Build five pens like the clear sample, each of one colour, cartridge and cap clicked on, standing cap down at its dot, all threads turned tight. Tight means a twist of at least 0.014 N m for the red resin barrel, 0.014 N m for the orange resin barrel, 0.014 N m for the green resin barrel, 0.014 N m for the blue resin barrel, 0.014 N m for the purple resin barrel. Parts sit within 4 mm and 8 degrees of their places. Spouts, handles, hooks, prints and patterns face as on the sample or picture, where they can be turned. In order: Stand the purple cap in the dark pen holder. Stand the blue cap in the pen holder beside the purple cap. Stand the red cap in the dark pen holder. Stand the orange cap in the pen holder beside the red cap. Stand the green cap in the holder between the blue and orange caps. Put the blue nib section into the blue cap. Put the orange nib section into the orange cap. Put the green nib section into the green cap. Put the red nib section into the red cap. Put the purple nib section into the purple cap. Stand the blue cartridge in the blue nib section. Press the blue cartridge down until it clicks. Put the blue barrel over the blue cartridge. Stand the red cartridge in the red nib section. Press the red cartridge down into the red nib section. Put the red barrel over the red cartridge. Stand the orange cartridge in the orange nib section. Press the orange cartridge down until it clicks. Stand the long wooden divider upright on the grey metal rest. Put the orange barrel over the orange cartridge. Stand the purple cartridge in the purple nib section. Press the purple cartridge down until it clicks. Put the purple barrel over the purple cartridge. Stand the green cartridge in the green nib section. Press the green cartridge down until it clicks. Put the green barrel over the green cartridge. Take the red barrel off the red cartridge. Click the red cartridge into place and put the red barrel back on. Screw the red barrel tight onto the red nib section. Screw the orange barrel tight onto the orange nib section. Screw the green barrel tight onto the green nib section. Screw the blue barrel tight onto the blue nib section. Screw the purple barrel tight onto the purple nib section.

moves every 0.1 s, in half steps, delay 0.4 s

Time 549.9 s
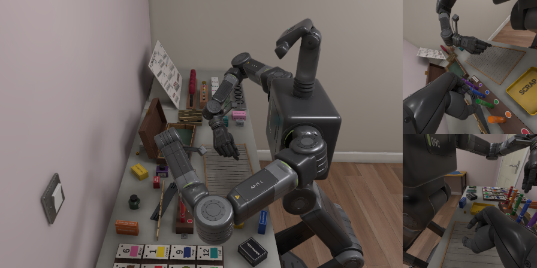C534 R540714534558578477481486403011t516529625i515565626m507544574r490540566l479539560e553657630 L487697489498600501473501404011t515472624i515435626m506457574r490460566l478461559e510660397

Re516528498
Re517532497
Re518534495
Re520536494
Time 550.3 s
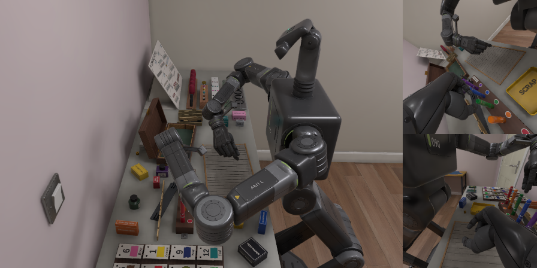C534 R540714534558578477481486403011t516529625i515565626m507544574r490540566l479539560e557663630 L487697489498600501473501404011t515472624i515435626m506457574r490460566l478461559e510660397

Re518536493
Re520540491
Re521542490
Re522544485
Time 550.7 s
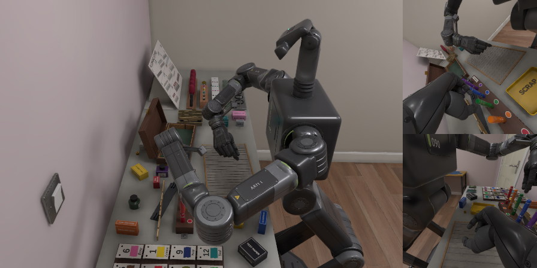C534 R540714534558578477481486403011t516529625i515565626m507544574r490540566l479539560e560669629 L487697489498600501473501404011t515472624i515435626m506457574r490460566l478461559e510660397

Re518538487
hold
hold
hold
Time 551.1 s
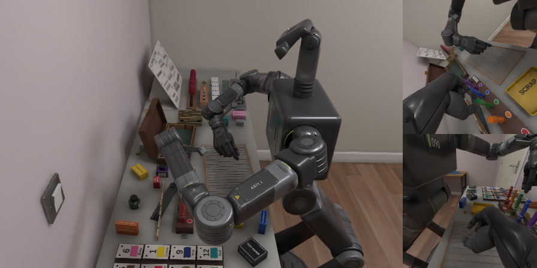C534 R540714534558578477481486403011t516529625i515565626m507544574r490540566l479539560e564677627 L487697489498600501473501404011t515472624i515435626m506457574r490460566l478461559e510660397

hold
R500480497 L500482497
R496460493503502500500 L498462496500498497500
R484432476511504497500 L491436486498496490500e492466503
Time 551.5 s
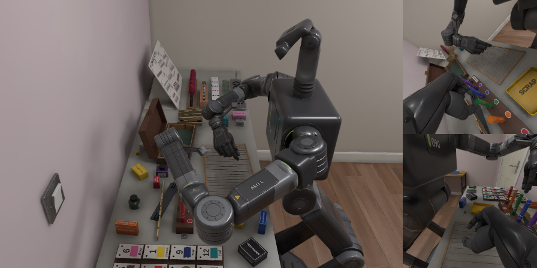C534 R540714534558578477481486403011t516529625i515565626m507544574r490540566l479539560e565680626 L487697489498600501473501404011t515472624i515435626m506457574r490460566l478461559e510660397

R471416458518506493500 L484426476497494477500e490460504
R455414437525508491500 L472434457495490462500
R446422426531512491500 L463462443492486448500
R440432415537518491500 L459498433492484439500
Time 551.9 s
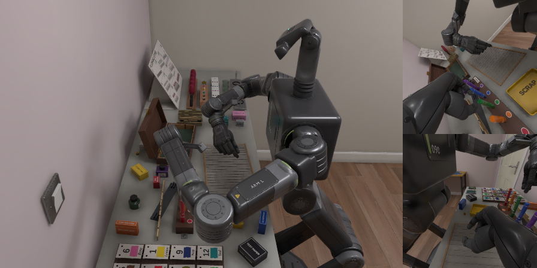C534 R539707533558578479480488403011t516529625i515565626m507544574r490540566l479539560e562679625 L487691488501600501475501403011t515472624i515435626m506457574r490460566l478461559e509657397

R437440409542522493500 L463530431490482438500
R434448404545528499500 L470566433490484438500
R433452402547532503500 L479588438490484444500
R434462404547538512500 L490604449493488455500e500550520
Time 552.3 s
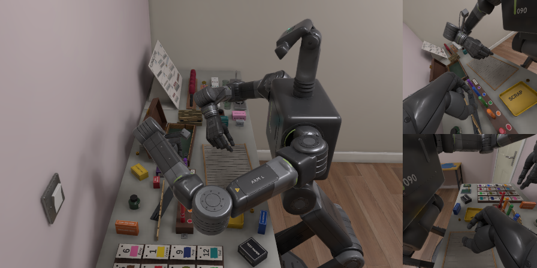C534 R529692520562578490472509404011t516529625i515565626m507544574r490540566l479539560e537682612 L481682478532595498484503401011t515472624i515435626m506457574r490460566l478461559e508653399

R434468404544542520500 L501608462494490466500e502548518
R436476405540546527500 L508604474495494479500e505546518
R439484408535550533500e447406391 L512594484495496487500e506544517
R443494415526552539500e464404405 L514570494497498494500e506532511
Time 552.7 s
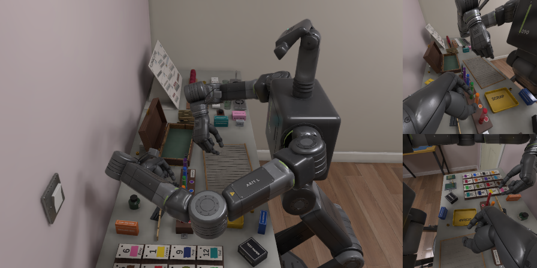C534 R515683501560580503454537420011t516529625i515565626m507544574r490540566l479539560e510670589 L477697466566575499495502400011t515472624i515435626m506457574r490460566l478461559e507662402

R446504420519552543500e478420407 L513548498
R450514425512550548500 L507522501500500500500
R453526427507546548500
R459546436500542547500e500478422
